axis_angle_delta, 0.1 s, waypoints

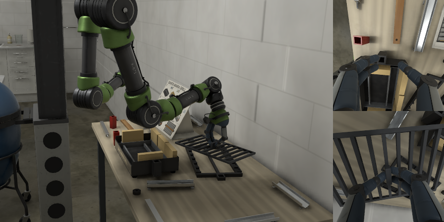R 535 -90 182, -6 10 -99, -42 90 11, 5, tips 0 -12 144, 12 11 146, -12 11 146. L 341 441 169, -3 4 -100, 100 -1 -3, 42, tips 0 30 146, 12 -29 147, -12 -29 147. Base. Camera -145 -1441 728, 31 91 -26, 95 -32 2

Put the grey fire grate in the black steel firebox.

right position: -0.1 0.0 0.5; rotation: -0.08 -0.22 0.97 0.9; gripper: 0.0; thumb: 0.0 2.9 -1.7; index: 0.0 -2.6 -1.5; middle: 0.0 -2.5 -1.4
left position: -0.1 0.1 0.1; rotation: -0.64 -0.76 -0.07 0.1; gripper: 4.1; thumb: 0.0 0.0 0.0; index: 0.0 0.0 0.0; middle: 0.0 0.0 0.0
base: -5.9 6.5 -0.1
